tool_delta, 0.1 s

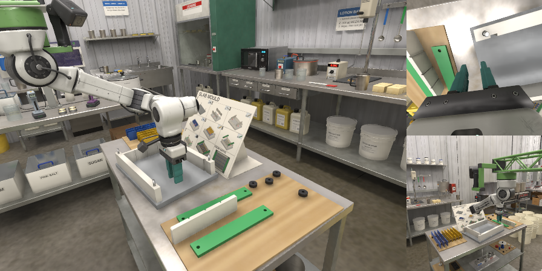R -122 422 657, -1 100 0, -57 -1 82, 30. Base. Camera 526, -3 39 92, 100 7 0

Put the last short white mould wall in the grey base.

R497444500501499501500 B500500500
